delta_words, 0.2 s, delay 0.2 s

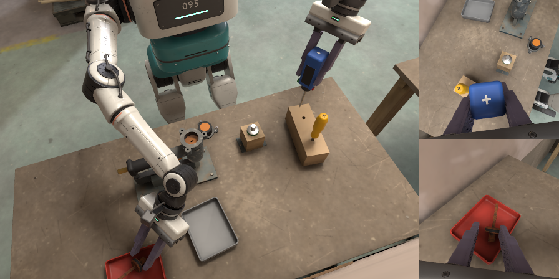R -220 773 107, -47 72 -51, -74 0 67, 39. L 228 574 521, -27 92 -30, -74 0 67, 42. Camera 854, -5 86 50, 100 6 0

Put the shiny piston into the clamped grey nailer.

R right 84 up 36 away 54 tipaway 6 ccw 5 tipright 5 L up 1 close 10
